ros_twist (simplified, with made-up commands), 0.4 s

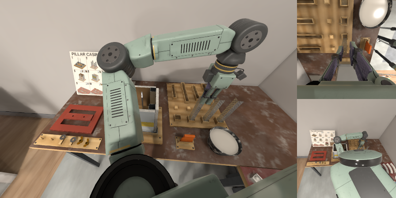R 452 -357 202, 0 0 -100, -93 37 0, 18. Base. Head -17 47. Camera 232 -24 529, 65 -20 -73, -30 -95 0

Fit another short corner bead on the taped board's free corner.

twist: {linear: {x: 0.000, y: 0.000, z: 0.000}, angular: {x: 0.00, y: 0.00, z: 0.02}}
gripper: {position: 0.000}
cmd_vel: {linear: {x: 0.000, y: 0.000}, angular: {z: 0.000}}
head: {pan: 0.00, tilt: 0.00}
